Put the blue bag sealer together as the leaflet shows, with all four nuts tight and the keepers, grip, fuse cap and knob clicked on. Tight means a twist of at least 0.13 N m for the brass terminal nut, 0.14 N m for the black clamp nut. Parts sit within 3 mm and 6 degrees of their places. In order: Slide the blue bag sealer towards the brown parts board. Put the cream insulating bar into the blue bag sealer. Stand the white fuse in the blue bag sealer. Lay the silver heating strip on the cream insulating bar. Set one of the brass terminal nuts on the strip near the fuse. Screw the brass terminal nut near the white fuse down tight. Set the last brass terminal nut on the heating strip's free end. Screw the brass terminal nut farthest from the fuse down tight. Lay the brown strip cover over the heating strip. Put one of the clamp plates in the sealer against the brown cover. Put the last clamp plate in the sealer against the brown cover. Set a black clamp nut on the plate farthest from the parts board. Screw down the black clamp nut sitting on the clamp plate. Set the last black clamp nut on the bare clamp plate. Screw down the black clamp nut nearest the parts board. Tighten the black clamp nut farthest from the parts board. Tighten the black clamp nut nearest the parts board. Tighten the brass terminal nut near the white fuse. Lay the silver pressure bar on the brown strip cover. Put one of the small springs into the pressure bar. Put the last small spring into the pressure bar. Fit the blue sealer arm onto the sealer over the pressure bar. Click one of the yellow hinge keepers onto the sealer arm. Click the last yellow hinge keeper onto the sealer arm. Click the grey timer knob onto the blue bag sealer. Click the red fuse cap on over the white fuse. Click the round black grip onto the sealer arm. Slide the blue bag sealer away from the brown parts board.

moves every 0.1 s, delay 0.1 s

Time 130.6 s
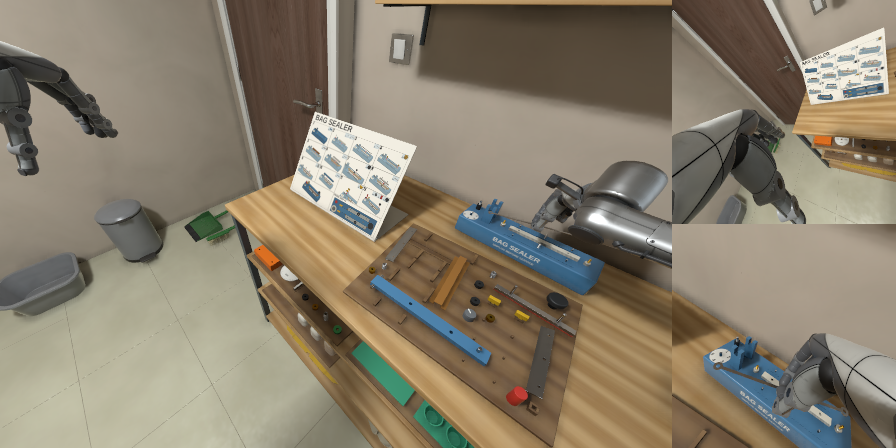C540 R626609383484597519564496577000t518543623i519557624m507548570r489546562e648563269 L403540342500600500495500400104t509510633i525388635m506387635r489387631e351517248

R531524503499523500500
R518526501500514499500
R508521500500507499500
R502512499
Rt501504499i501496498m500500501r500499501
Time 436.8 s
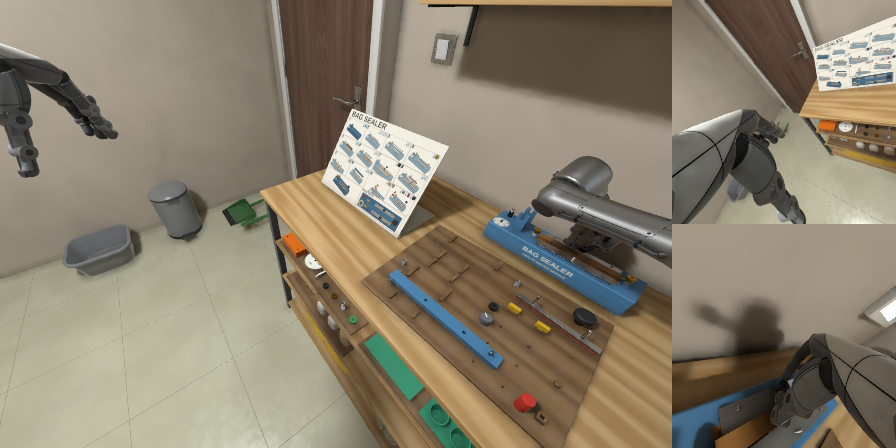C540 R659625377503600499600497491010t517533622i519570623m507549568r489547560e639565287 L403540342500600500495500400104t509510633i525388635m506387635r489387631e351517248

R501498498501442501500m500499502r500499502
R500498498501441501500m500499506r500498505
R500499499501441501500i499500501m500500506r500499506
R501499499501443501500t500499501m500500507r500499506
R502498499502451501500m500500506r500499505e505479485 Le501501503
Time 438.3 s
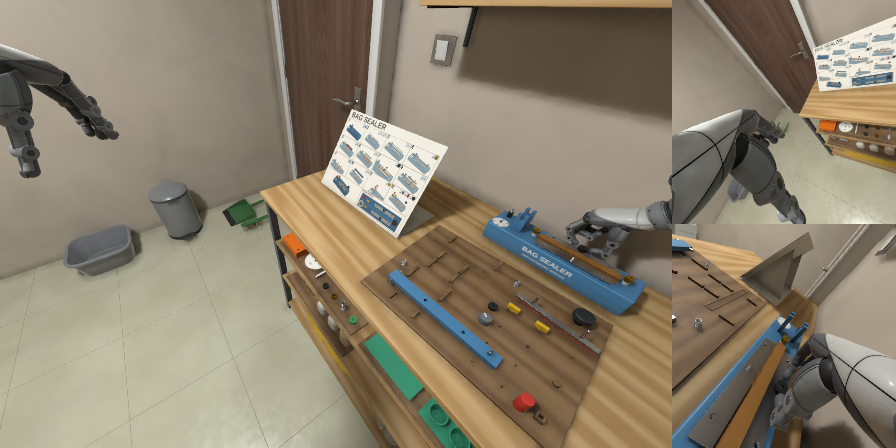C540 R659625377499600503436497577012t516530623i518571624m507547580r489543571e643563280 L403540342500600500495500400104t509510633i525388635m506387635r489387631e350517248

hold
R500498498499500500500
hold
hold
Rt501504500i501497500
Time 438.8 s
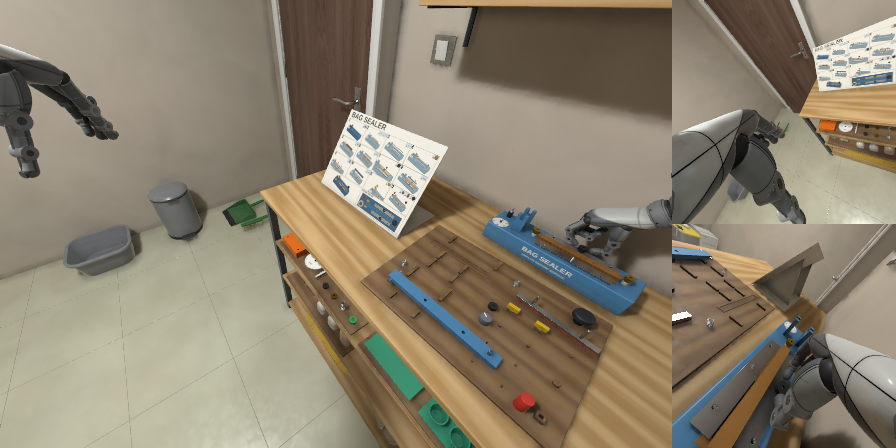C540 R659625377498600502432497573012t516530623i518571624m507547580r489543572e642564283 L403540342500600500495500400104t509510633i525388635m506387635r489387631e351517248

Rt501506500i501495500
Rt501506500i500495500
Rt500500499i500495500
Rt500504499i500498499
Rt501508497i501494497m500500498r500500498
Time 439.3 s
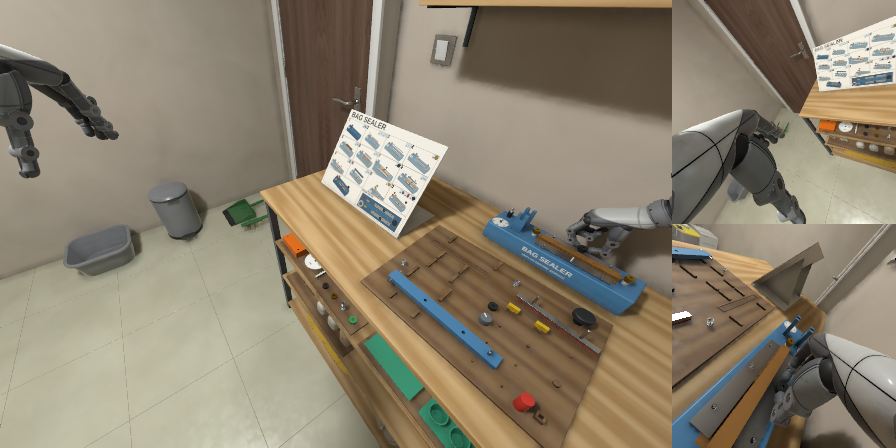C540 R659625377498600502432497573007t517533623i518567624m507547580r489543572e642564283 L403540342500600500495500400104t509510633i525388635m506387635r489387631e351517248

Rt501512497i501492496m500500496r500500497
Rt501512496i502491496r500500497
R499499499500508500500t501511496m500500497r500500497
R499499500500523500500t501511497m500500497r500500497
R499499499500535500500t501511497m500500497r500500497e517483466
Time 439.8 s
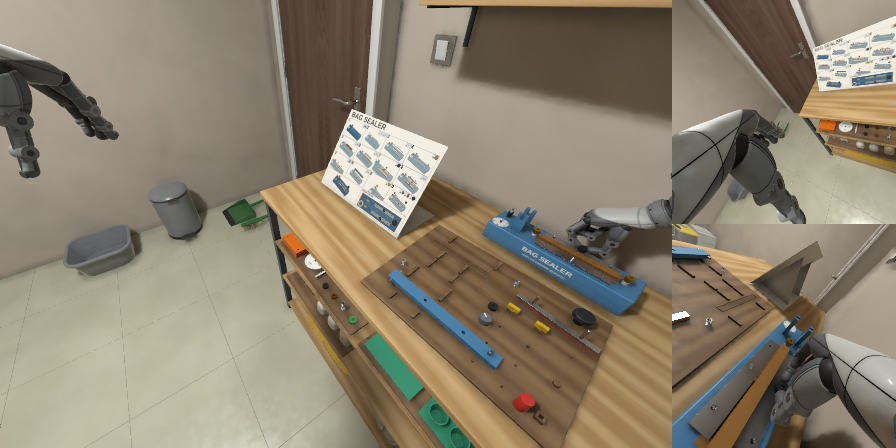C540 R659625377498600502435497576005t517535622i519565623m507547575r489543568e643563281 L403541342500600500495500400104t509510633i525388635m506387635r489387631e351517248

R499498498501539500500t501511497m500500497r500500497 Le499503504
R499499498501538500500t501511496m500500497r500501497
R498500499501537500500t501511496m500500497r500501497
R498501499501536500500t501510497i501493497m500501497
R497500499501536500500t500509498i500494498r500501498
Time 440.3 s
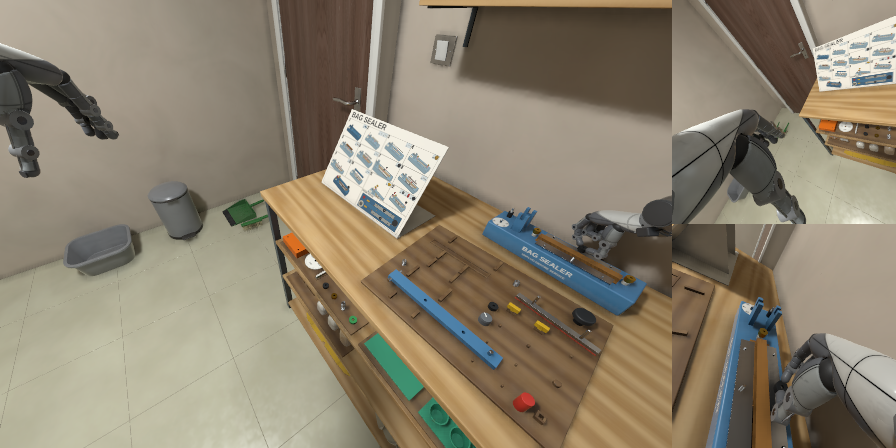C540 R659625377500600502501498600004t517535622i519564623m507547570r489544562e649553266 L403540342500600500495500400104t509510633i525388635m506387635r489387631e351517248

R497500499501537499500
R498501499500545499500t500506498i500496499m500500501r500501500e497512511
R499501500500554499500t500505498m500500503r500500502
R499501500500559499500
R499501500500560499500t500505499i501495498m500500503r500499503
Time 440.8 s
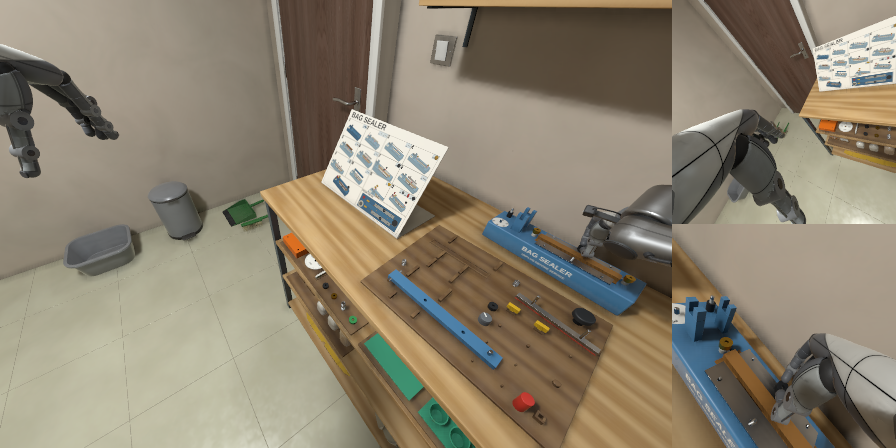C540 R659625377501600502566498575004t517536622i518566624m507548570r489545562e648556269 L403540342500600500495500400104t509510633i525388635m506387635r489387631e350517248

R499501500499561499500e474523553
R499501500498560499500
R498500500497555499500
R498500500497548499500
R498501499498531499500
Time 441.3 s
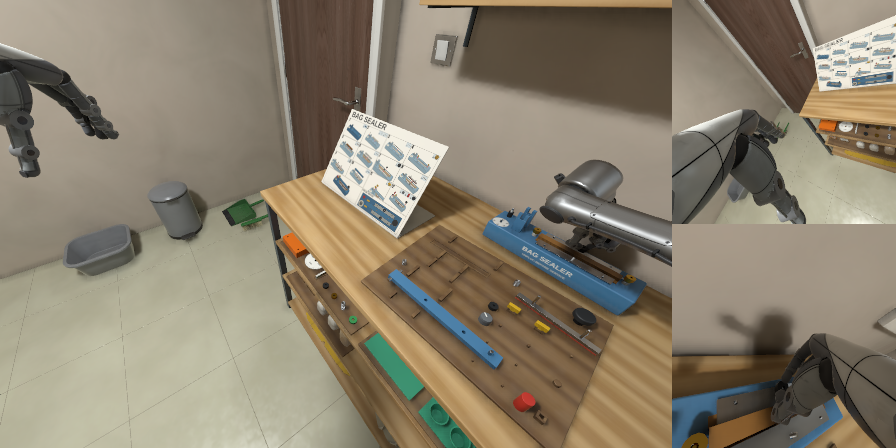C540 R659624377502600501598498480004t517536622i519565623m507548573r489544565e636567292 L403540342500600500495500400104t509510633i525388635m506387635r489387631e351517248

hold
Rt500504499m500500501
Rt500504499
Rt500503499i501495498
Rt500501499i500498499
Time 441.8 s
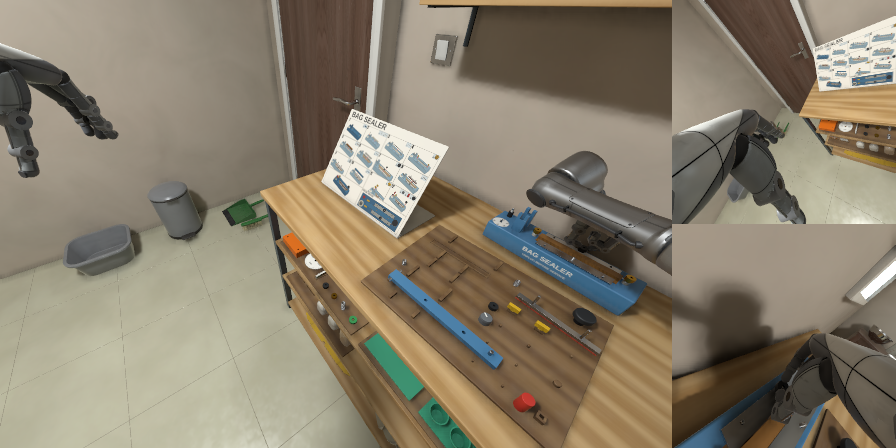C540 R659624377503600499589497455004t517537622i519566624m507548574r489544565e630569300 L403540342500600500495500400104t509510633i525388635m506387635r489387631e351517248

R499501499499499500500t500499500i500501500m500500499
R499500499499497500500
R499500498499493501500t500499500
R500500498500482501500t500498500i500501500e513494485
R501500498500468500500t500497500i500502500
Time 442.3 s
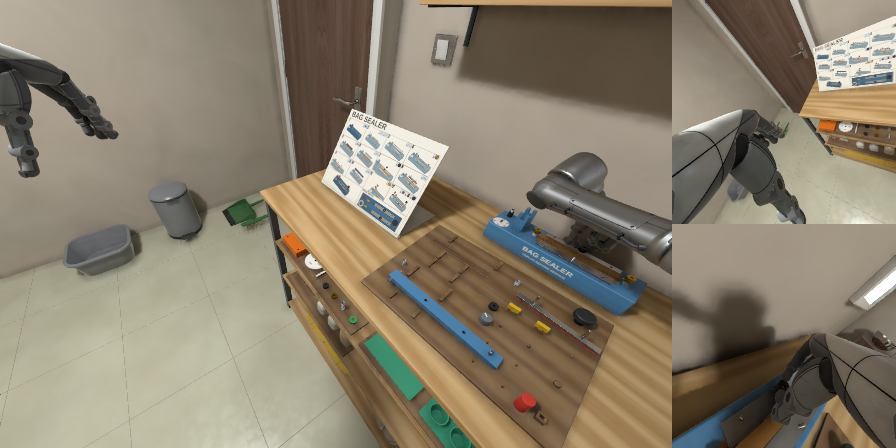C540 R659625377503600498592497462006t517536622i518569624m507548573r489544565e631569298 L403540342500600500495500400104t509510633i525388635m506387635r489387631e351517248

R501499498500455500500t499496500i499504499
R501499498500447500500
R501498498501443501500t500497500i500501500m500500502r500500502e528478450
R501499498501441501500m500500505r500499504
R501499498501441501500m500500506r500499505
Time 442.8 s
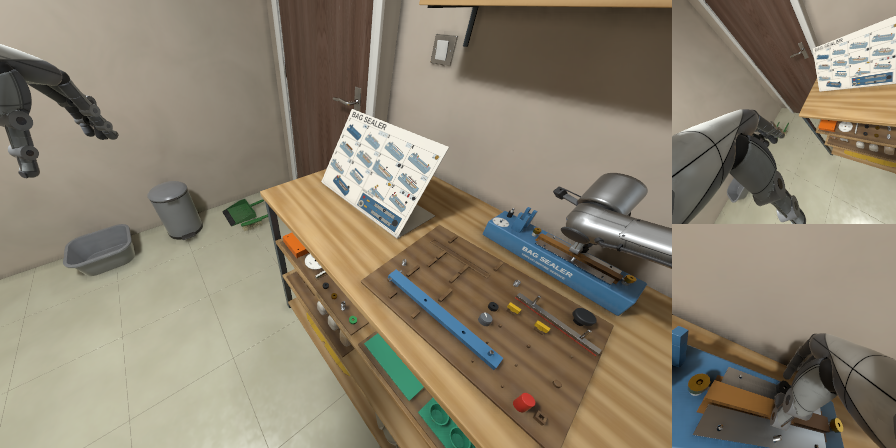C540 R659625377503600500589497546013t516531622i518572623m507547574r489544566e644562279 L403540342500600500495500400104t509510633i525388635m506387635r489387631e351517248

R500498499501442501500i500499500
R501498499501450501500e506480483 Le499501504
R502498499501458501500
R502497500501463501500
R502498500501464501500
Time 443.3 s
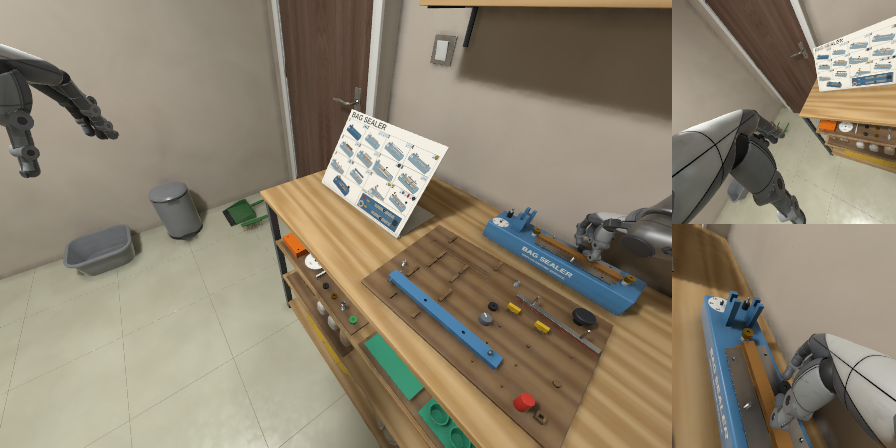C540 R659626377502600501519498598013t516530622i518571624m507547579r489543570e649552266 L403541342500600500495500400104t509510633i525388635m506387635r489387631e350517248

R502497500501465501500m499500501r500500501
R500497501501465501500e494519517 Le500501504
R499497501500463501500
R500499500499459501500
R499498500500464501500
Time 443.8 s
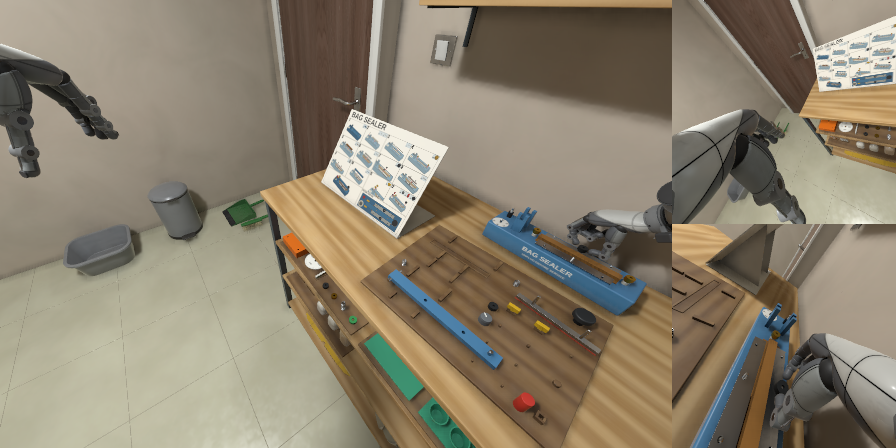C540 R659625377500600503455498589013t516530622i518571624m506547580r489543571e647556272 L403540342500600500495500400104t509510633i525388635m506387635r489387631e350517248

R497499500500480501500
hold
hold
R499498498
hold
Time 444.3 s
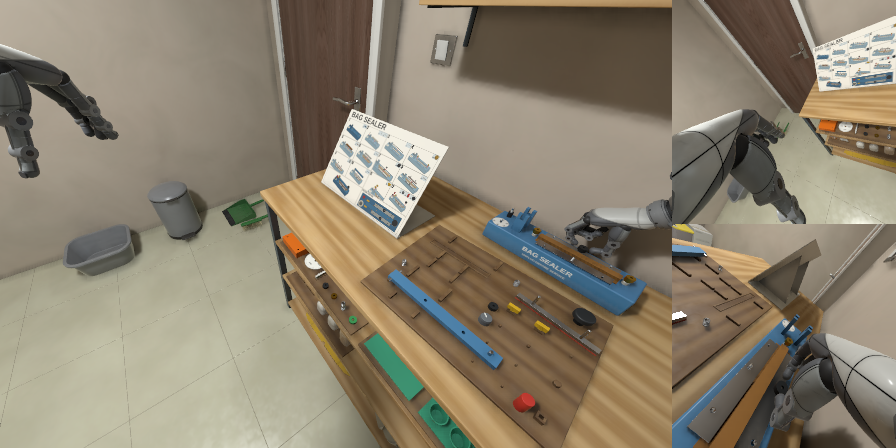C540 R659625377499600503435497576013t516530622i518571624m506547580r489543571e643562282 L403540342500600500495500400104t509510633i525388635m506387635r489387631e350517248

Rt500501500i500499500
Rt501504500i500495500
hold
Rt500499500i500495500
Ri501495500
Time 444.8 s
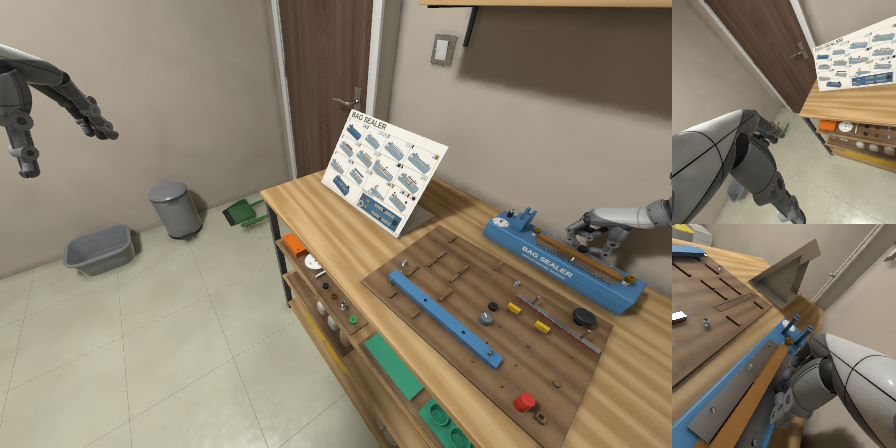C540 R659625377498600502435497576009t517532622i518568624m506547580r489543571e643562282 L403540342500600500495500400104t509510633i525388635m506387635r489387631e350517248

Ri501495500
Rt500503500i500498499
Rt501507499i501495497m500500498r500500498
R500499498500501500500t501508498i501494496m500500496r500500497
R500499498500515500500t501508498i501493497r500500497
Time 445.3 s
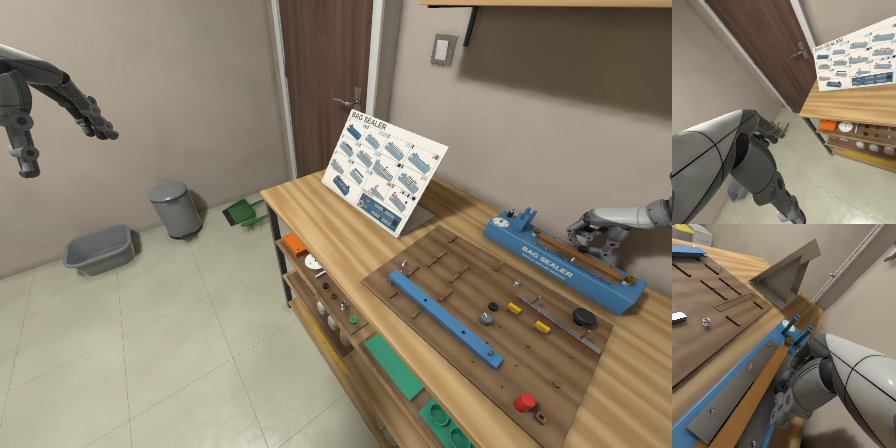C540 R659625377498600502435497576007t517532622i519565623m506547578r489543570e643562282 L403541342500600500495500400104t509510633i525388635m506387635r489387631e350517248

R500499498500531500500t501507498m500500497r500500497
R499498497500538500500t500508498i501493497m500500497r500500497
R499499497501537500500t500509498i501491497m500500497r500500497
R499500498501536500500t500508498i501491496m500500497r500501497
R499501499501535500500t500504499i501495498m500500497r500501497e503484488
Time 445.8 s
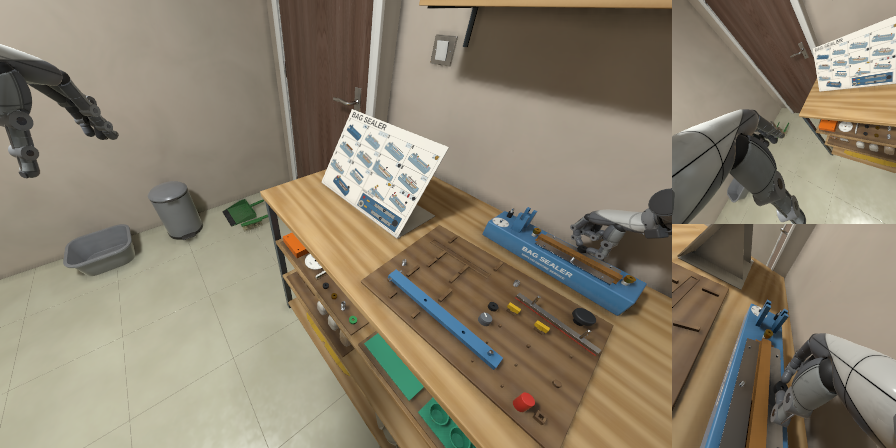C540 R660625377500600502483498599005t517535622i519564623m507547573r489544565e648555269 L403540342500600500495500400104t509510633i525388635m506387635r489387631e350517248

R498501498501536500500t500503499i501496499r500501498
R497501498501536500500t500503499m501500500r500501500
R498501498501539499500
R498502499501548499500t499502499m500500502r500500502
R499502499500556499500t499502500e491519528
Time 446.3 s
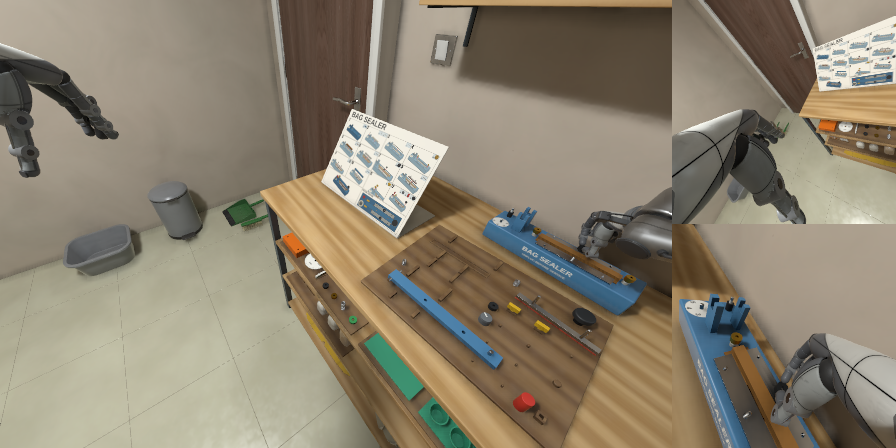C540 R659624377501600502548498587005t517535621i519565624m507547571r489545563e649552266 L403540342500600500495500400104t509510633i525388635m506387635r489387631e350517248

R499502499500560500500t499502500 Le500500502
R498501499500561499500t499502500m500500501
R498501499499561499500t499502500
R498502499499558499500t499502500
R498502500498554499500t499502500
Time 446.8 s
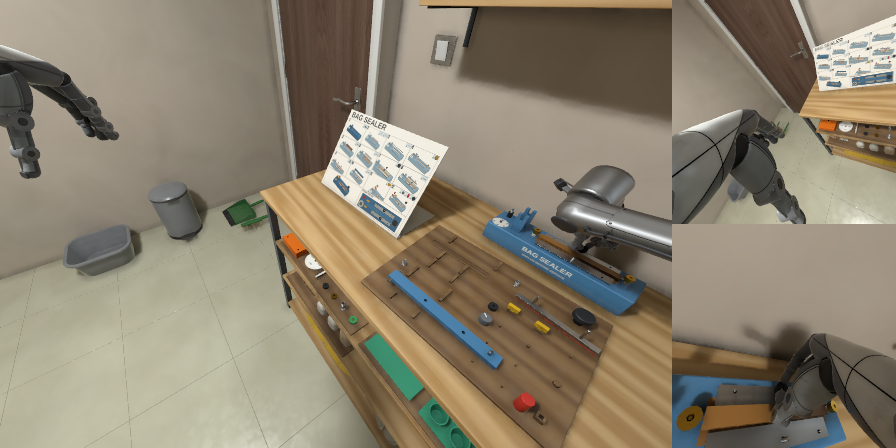C540 R659624377502600501600498500005t517535621i519564624m507547573r489545565e641561284 L403541342500600500495500400104t509510633i525388635m506387635r489387631e351517248

R497502499498544499500t499503500
R497502499499525499500t499503499
Rt499502500r500500501
R499501499499501500500t499501500
Rt499501500
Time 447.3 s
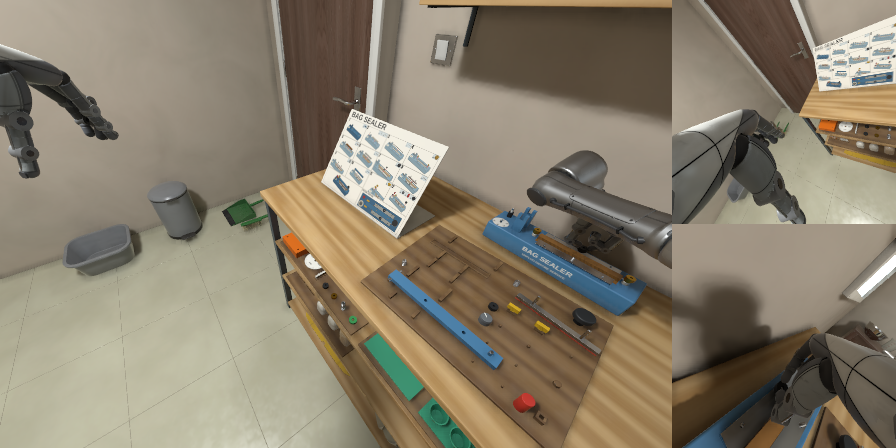C540 R659624376503600499588497452005t517535621i519565624m507547573r489545565e630567300 L403541342500600500495500400104t509510633i525388635m506387635r489387631e351517248

Rt499502500
Rt499501500i500496499
R498501499500499500500i500499500
R498502499500498500500t500499500i500501500
R498502499500496500500
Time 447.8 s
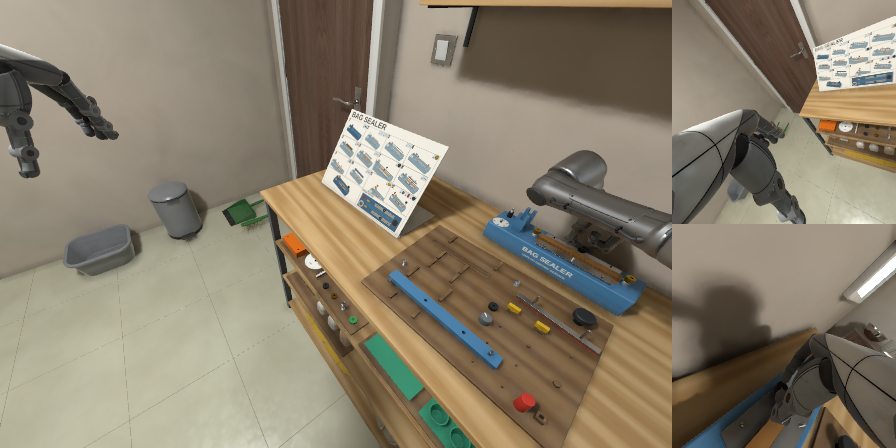C540 R659625376503600498588497453005t517535621i519566624m507547573r489545566e629567300 L403541342500600500495500400104t509510633i525388635m506387635r489387631e351517248

R499501499500491500500t500498500i500501500
R500500499500477500500t500498500i500501500
R500500499500463500500t500496500i500503500e525488467
R501500499501452501500t500498500i500503500
R501500498501445501500
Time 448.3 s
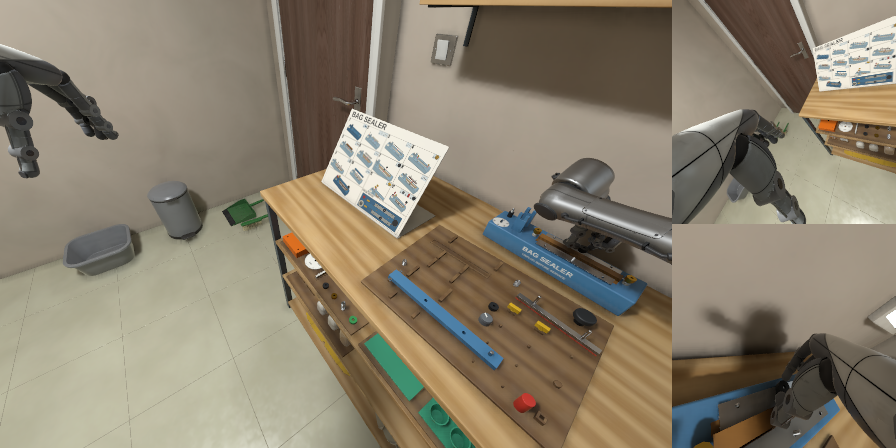C540 R659625377504600499599496490010t517532621i519569624m507547573r489545566e636565292 L403541342500600500495500400104t509510633i525388635m506387635r489387631e351517248

R501499498501441501500i499501500m500500501r500500501
R500498498501441501500i499501500m500500504r500499503e521478454
R500498499501440501500t500499501m500500505r500499504
R500498499501443501500m500500504r500499504
R501498499502452501500m500500503
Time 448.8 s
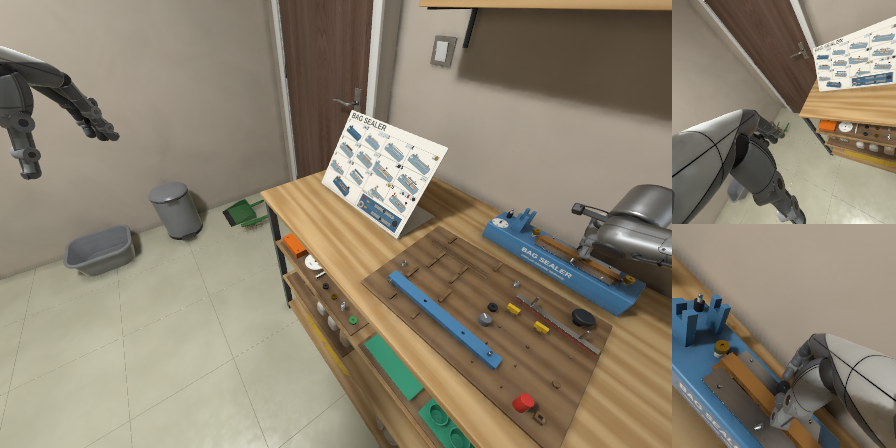C540 R659626377502600501550498586012t517531622i518571624m507547578r489544570e649554268 L403541342500600500495500400104t509510633i525388635m506387635r489387631e350517248

R502497499502461501500e501485495 Le501501503
R502498500501464501500t500499500
R502498500501465501500
R501497501501466501500
R499496501500466501500e495525515 Le500502503
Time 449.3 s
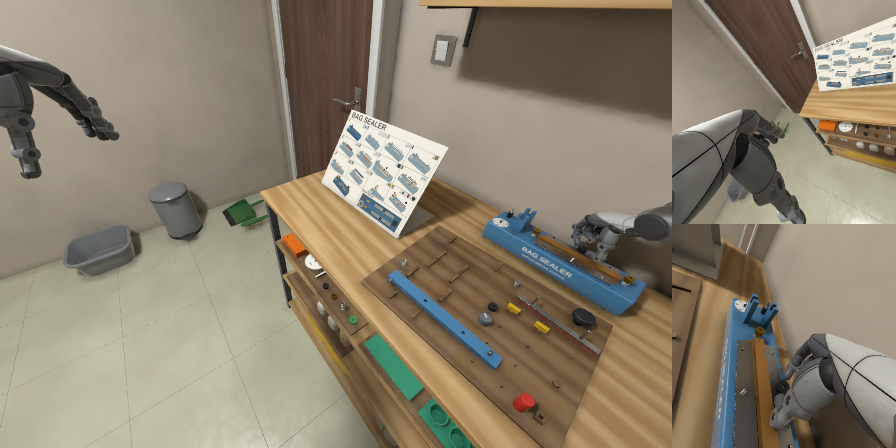C540 R659626377501600503492497600013t516530622i518571624m507547580r489544571e649549267 L403541342500600500495500400104t509510633i525388635m506387635r489387631e351517248

R498497501500463501500e492539524
R500500499500459501500
R499499499500465501500
R497498500500481501500
hold
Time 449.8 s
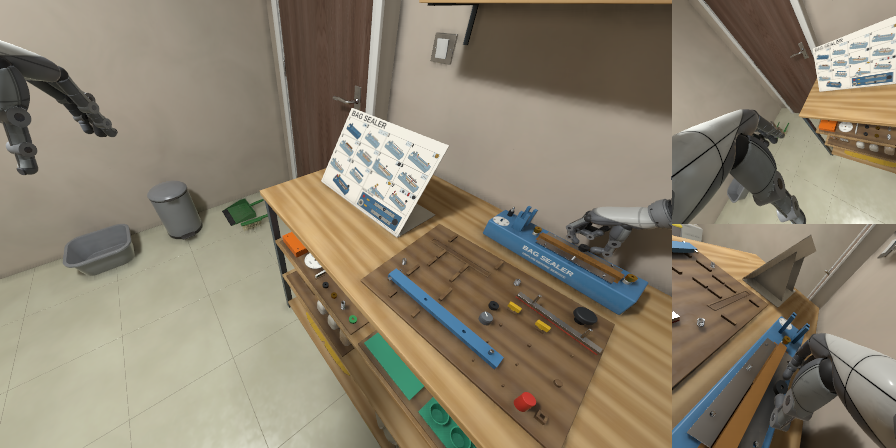C540 R659624377499600503436497577013t516530622i518571624m507547580r489544571e644561279 L403540342500600500495500400104t509510633i525388635m506387635r489387631e350517248

hold
hold
hold
Rt500501500i500498500
Rt501505500i501495500
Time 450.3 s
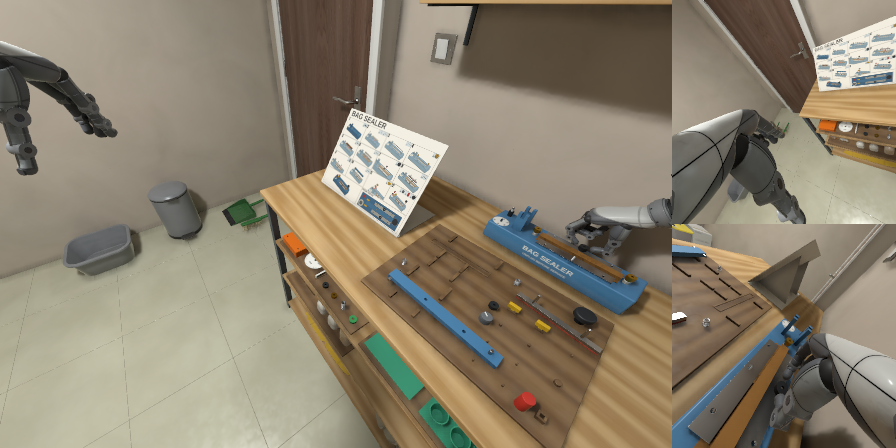C540 R659624377498600503435497576013t516530622i518571624m507547580r489544571e643562281 L403540342500600500495500400104t509510633i525388635m506387635r489387631e351517248

Ri501495500
Rt500499500i501495500
Ri500495500
Rt500503499i500498499
Rt501508498i501495497m500500499r500500499
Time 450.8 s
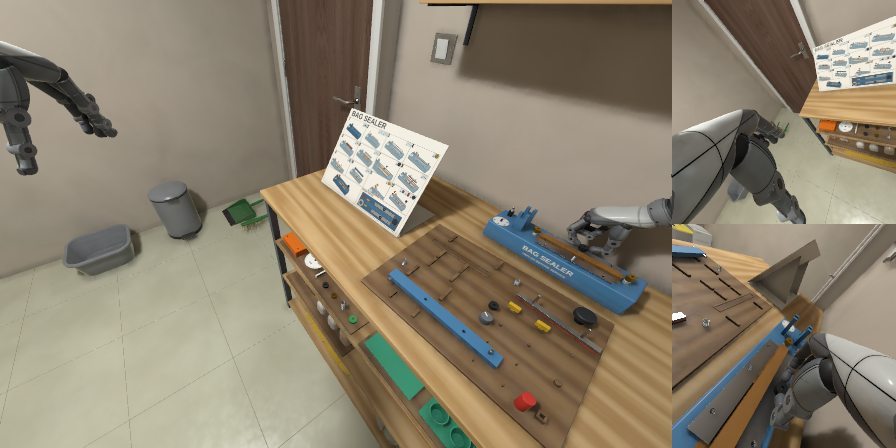C540 R659624377498600503435497576009t516531622i519565624m507547580r489544571e643562281 L403540342500600500495500400104t509510633i525388635m506387635r489387631e351517248

Rt501509498i501494497m500500496r500500497
R499498498500502500500t501508498
R500498499500517500500t501507498m500500497r500500497
R500499499500532500500t500507498i501493497m500500497r500500497
R499499498500538500500t500508498i501493497m500500497r500500497e514476468
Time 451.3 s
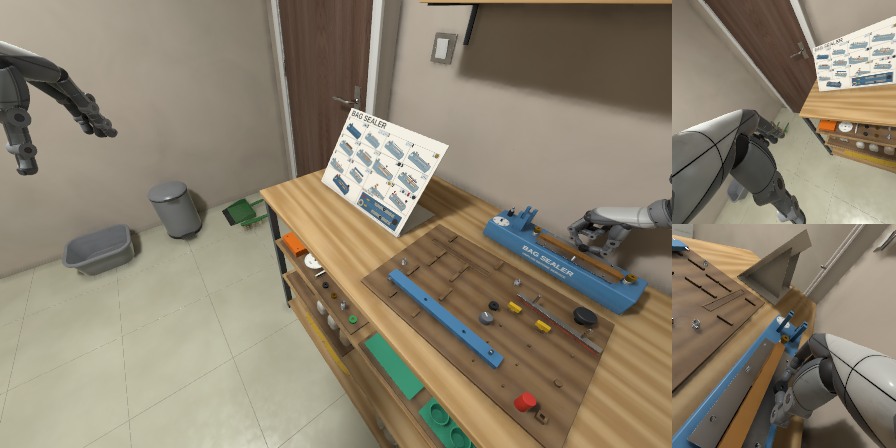C540 R659624377499600502447498585006t517533622i519564623m507547575r489544567e644561278 L403540342500600500495500400104t509510633i525388635m506387635r489387631e351517248

R499499497501537500500t500509498i501492497m500500497r500501497
R499499498501537500500t500509498m500500497r500501497
R498500498501537500500t500507498i501494497m500500497r500501497
R497500498501536500500t500504499i501497499m500501498r500501499e502495493
R497501499501536500500t500504499m500500501r500501501
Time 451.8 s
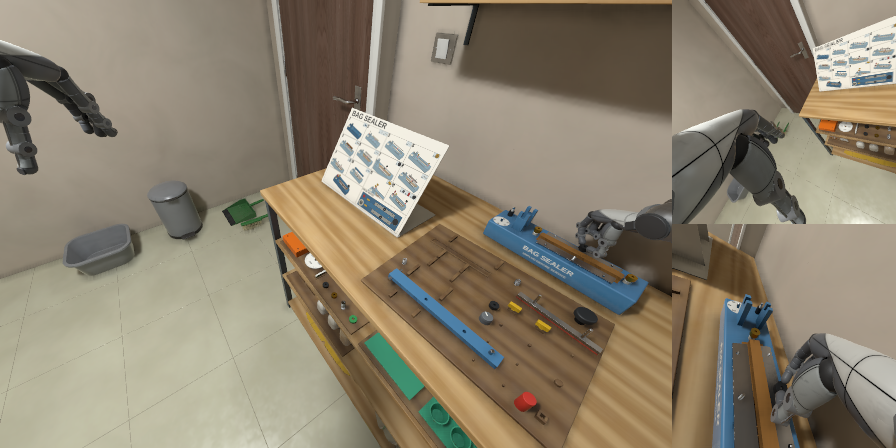C540 R660624377500600502511498599005t517535622i519564623m507547570r489545562e649550266 L403539342500600500495500400104t509510633i525388635m506387635r489387631e351517249

R498501499501540499500
R498502499500550499500t499503499m500500502r500499502
R498502499500557499500e490520531
R499502500500560499500
R499501500500561499500
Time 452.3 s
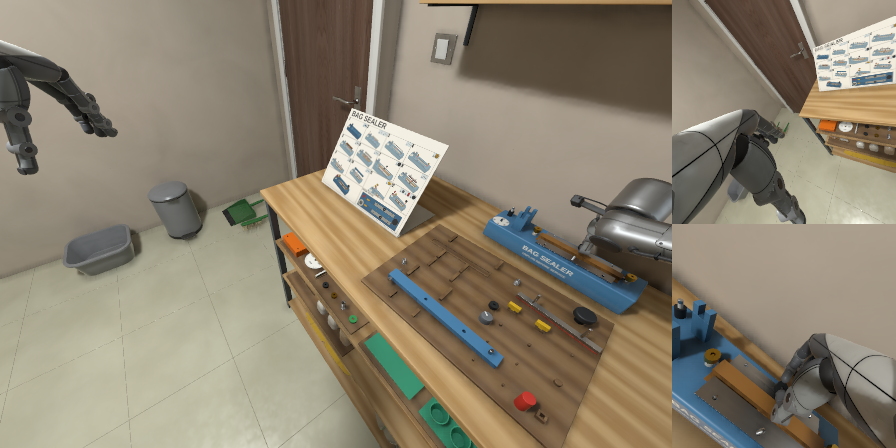C540 R659623377502600502582498557005t517535621i519565624m507548572r489544564e648555271 L403539342500600500495500400104t509510633i525388635m506387635r489387631e351517249

R498501500499560499500e470521556
R498501500499558499500
R498501500499553499500t499503499m500500501r500500501
R497502499498540499500t499503500
R497501499498521499500t499503500
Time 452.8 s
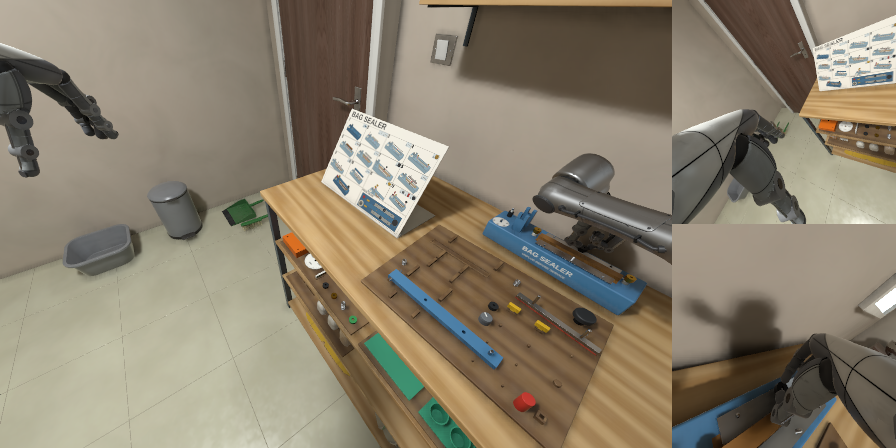C540 R659624377502600500592498461005t517535621i519565624m507548573r489544565e634565295 L403540342500600500495500400104t509510633i525388635m506387635r489387631e351517248

R498501499t499503500i500495498
hold
R499501498500500500500t499502500
Rt500501500i501497499
R498502499500499500500t500501500i501500500
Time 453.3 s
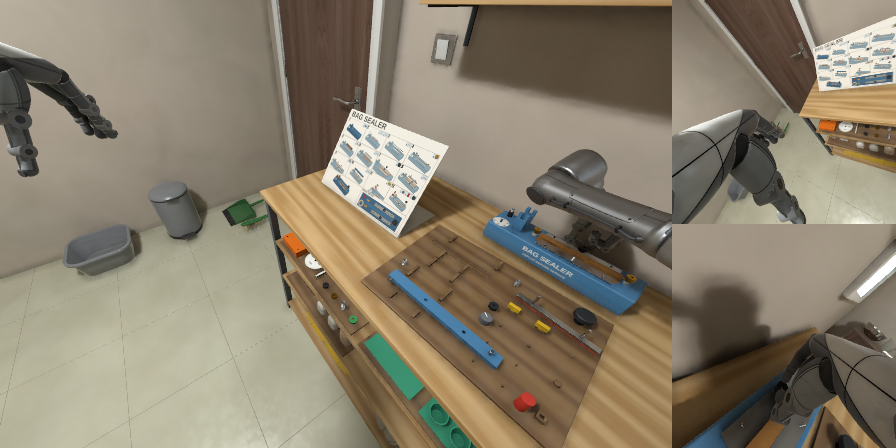C540 R659624376503600498587497452005t517536622i518565624m507548573r489544565e629567301 L403540342500600500495500400104t509510633i525388635m506387635r489387631e351516248

R499502499500497500500t500499500i500501500
R499501500500496500500
R499501499500488500500t500498500i500501500
R500501499500474500500t500498500i500502500e519491478
R501501498500460501500t500497500i500503500
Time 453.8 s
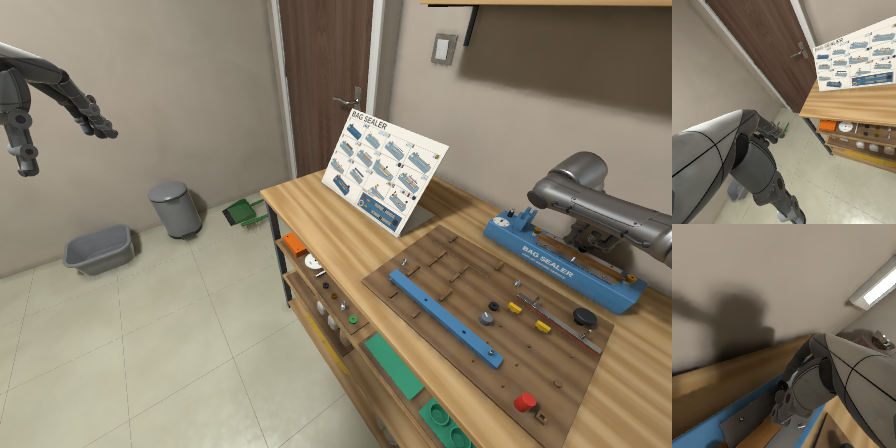C540 R659624376503600499593496464007t517534622i519568623m507548573r489544565e631567298 L403540342500600500495500400104t509510633i525388635m506387635r489387631e351516247

R501499498500450501500i500503500 L500499498
R501498498501444501500
R501499498501441501500i499501500m500500502r500500502e525479450
R500499499501441501500t500499500m500499504r500499504
R500498499501441501500m500499505r500499504
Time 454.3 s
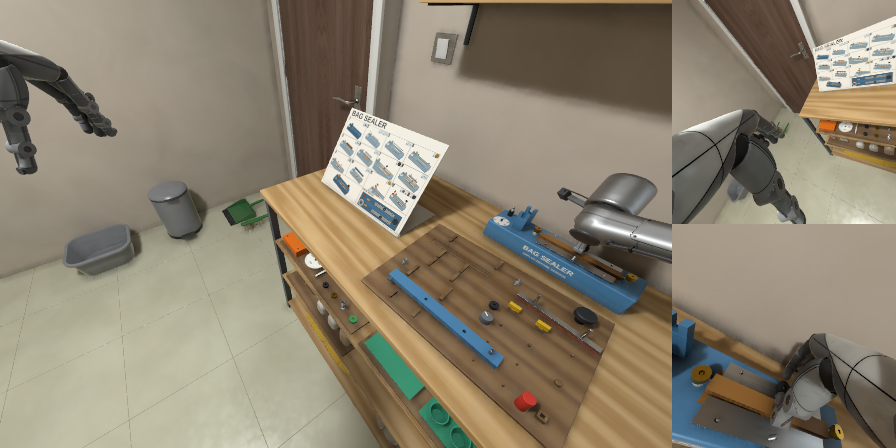C540 R659625377503600500579498562011t517532622i518571623m507547575r489544568e647556273 L403540342500600500495500400104t509510633i525388635m506387635r489387631e351517248

R500498499501445501500m500500504r500499503
R501497500502453501500t500499501r500500502e504483486 Le499503504
R501497500502461501500
R502497500501464501500m499500501
R502498499501465501500
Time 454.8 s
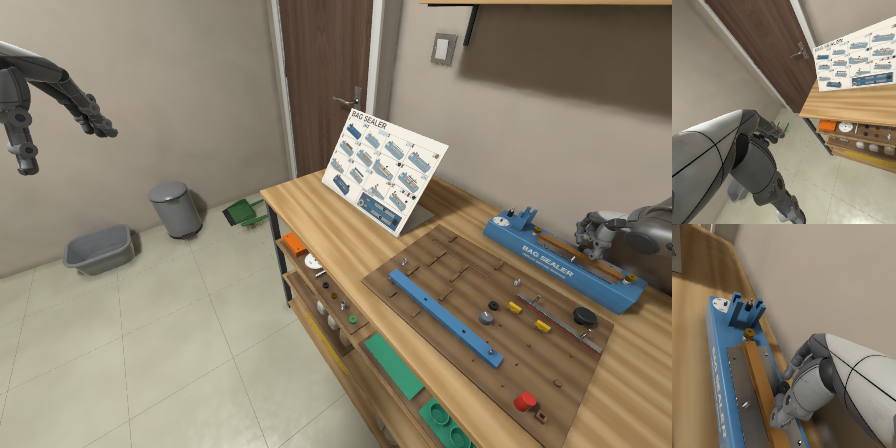C540 R659625377501600502515498599012t516530622i518571623m507547579r489543571e649549266 L403540342500600500495500400104t509510633i525388635m506387635r489387631e351517248

R500497501501466501500m500500501
R499497501501466501500e495527516 Le500502503
R499497501500462501500e490538524
R500500499499458501500
R499499499500468501500
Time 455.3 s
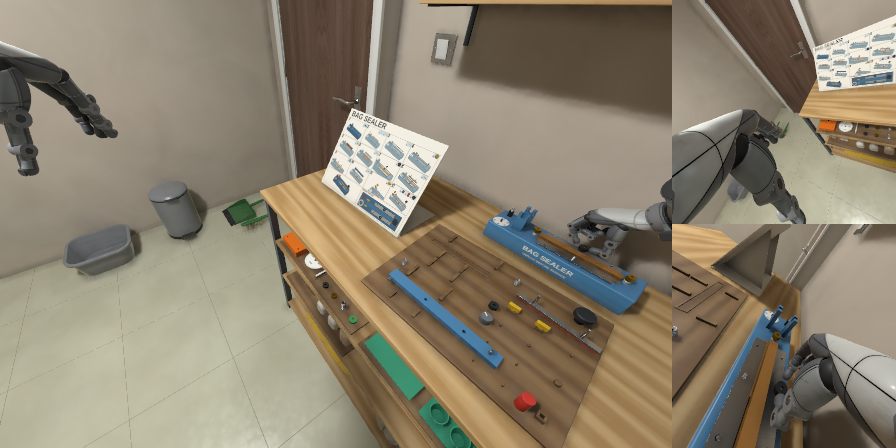C540 R659624377500600503452497588013t516530622i518571624m507547580r489544571e647557272 L403540342500600500495500400104t509510633i525388635m506387635r489387631e351517248

R497499499500484501500
hold
hold
hold
hold
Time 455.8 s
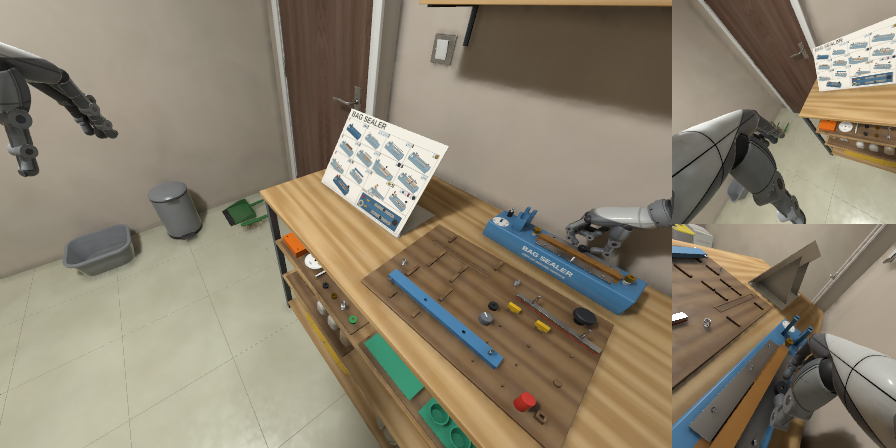C540 R659624377498600503434497575013t516530622i518571624m507547580r489544571e643562281 L403540342500600500495500400104t509510633i525388635m506387635r489387631e351516248

Rt500503500i500498500
Rt501505500i501495500
Rt501505500
Rt500500499i500495500
Rt500499499i500495500
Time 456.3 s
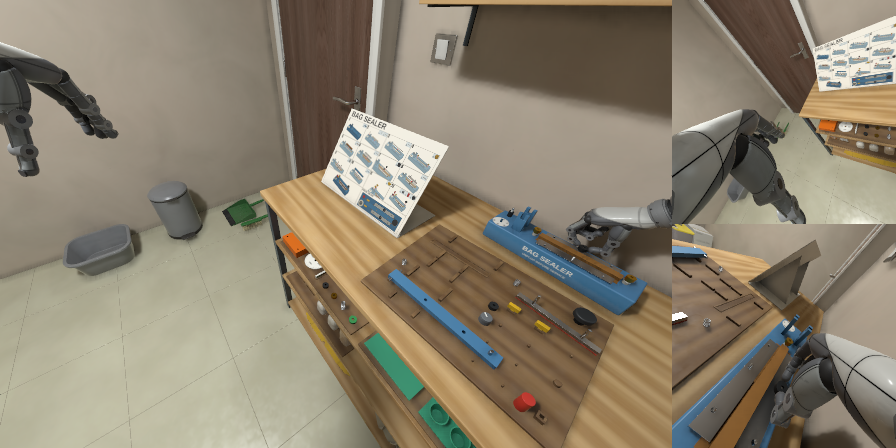C540 R659624377498600502434497575007t517533623i519567624m507547580r489544571e643562281 L403540342500600500495500400104t509510633i525388635m506387635r489387631e351516248

Rt500502499i500499499
Rt501507499i501497498m500500499r500500499
Rt501511498i501494497m500500496r500500497
R500499499500505500500t501512497i501492497
R500499499500520500500t501507498i501495498m500500497r500500497
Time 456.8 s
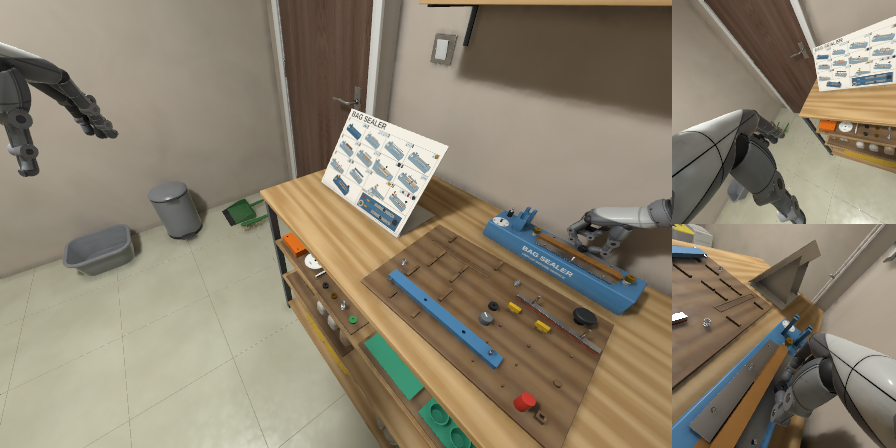C540 R659624377498600502435497576005t517535622i519565623m507547577r489544569e643562281 L403540342500600500495500400104t509510633i525388635m506387635r489387631e351516248

R499499499500534499500t500505499i500498499m500500497r500500497e516482466
R499500498500538500500m500500497
R499501498501537500500r500501498
R498501498501537500500
R497501499501537500500e503488489
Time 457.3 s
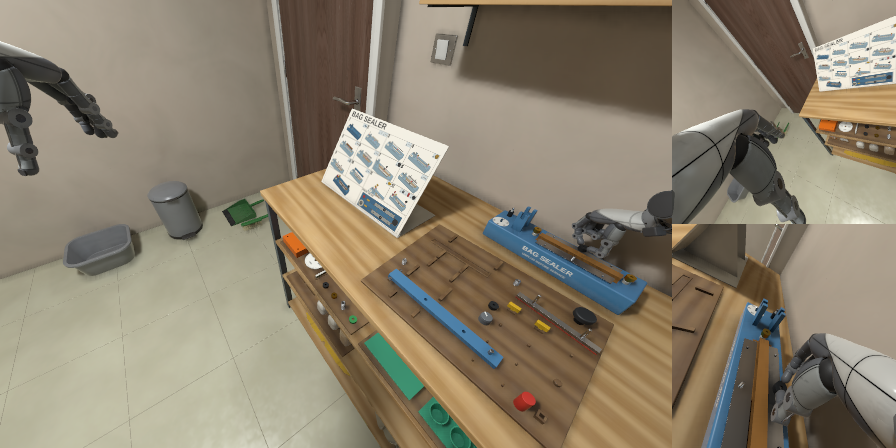C540 R660624377500600502494498600004t517536622i519565623m507547573r489544565e649553267 L403540342500600500495500400104t509510633i525388635m506387635r489387631e351517249

R497501499501537500500
R497501499501537500500
R498502499501544500500
R498502500500553500500e493516522
R498502500500559499500
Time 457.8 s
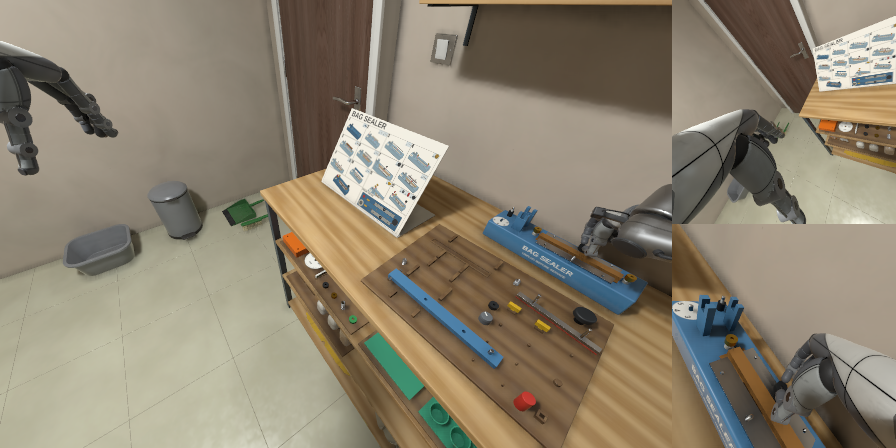C540 R659623377501600502557498582004t517536622i518566623m507547573r489545565e649553266 L403540342500600500495500400104t509510633i525388635m506387635r489387631e351517249

R498502501500560499500
R499502501500560499500e475523552
R499502500499561499500 Le499501502
R499501500498557499500
R498501500498551499500t500503499i501496499r500500501
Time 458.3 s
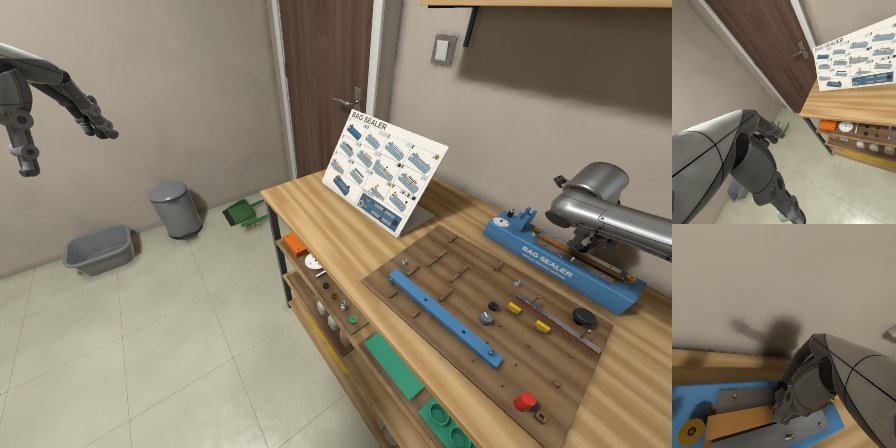C540 R659624377502600501599498490004t517536622i518566623m507547573r489545565e640563287 L403540342500600500495500400104t509510633i525388635m506387635r489387631e351517248

R498501499498534499500
R499501499499516499500t499503499i501495498e484502519
R499501498t499504499i501494497r500500499
Rt499504499i501493497m500500499
R499501499t500505499m500501498r500501498
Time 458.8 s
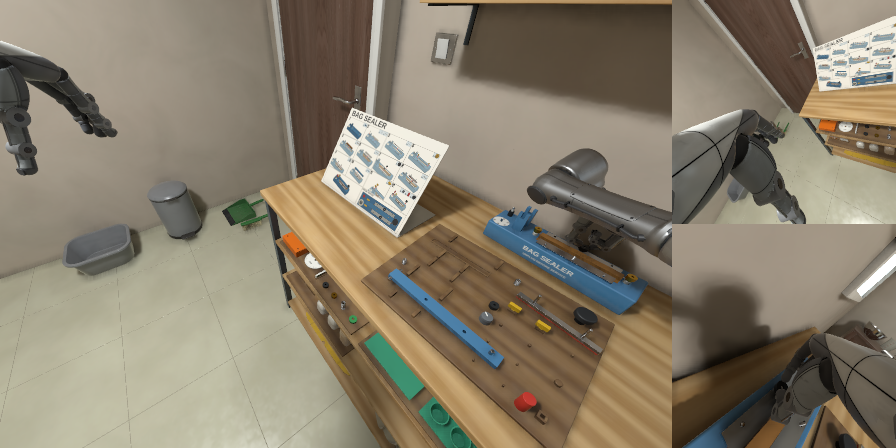C540 R659623377503600499587497451004t517537621i519566623m507547573r489545565e629566301 L403539342500600500495500400104t509510633i525388635m506387635r489387631e351517248

R499501499499499500500t499502500i500497499m500500499r500501500
Rt500499500i500501500m500500501r500500501
R499501499500497500500
R500501499500495500500t500498500i500501500
R500500499500484500500t500498500i500501500
